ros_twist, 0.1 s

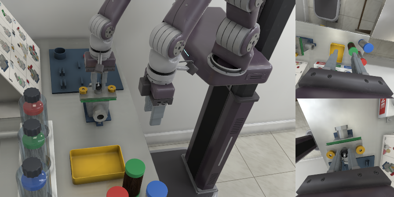R 452 72 977, 0 0 -100, 100 0 0, 21. L 357 367 1112, 0 0 -100, -2 100 0, 43. Base. Camera 607 945 1698, -28 -71 -65, -96 25 14

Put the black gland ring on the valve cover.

right_twist: {linear: {x: -0.001, y: 0.000, z: -0.020}, angular: {x: 0.00, y: 0.00, z: 0.00}}
right_gripper: {position: 0.000}
left_twist: {linear: {x: 0.000, y: 0.000, z: 0.000}, angular: {x: 0.00, y: 0.00, z: 0.00}}
left_gripper: {position: 0.043}
cmd_vel: {linear: {x: 0.000, y: 0.000}, angular: {z: 0.00}}
